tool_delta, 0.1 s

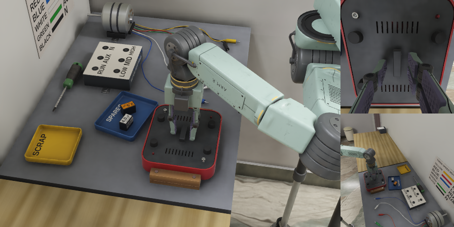R 33 812 819, 0 100 0, 98 0 -18, 36. Base. Camera 886, 0 68 73, 100 0 0

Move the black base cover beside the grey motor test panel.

R500500505500500500500 B500500500
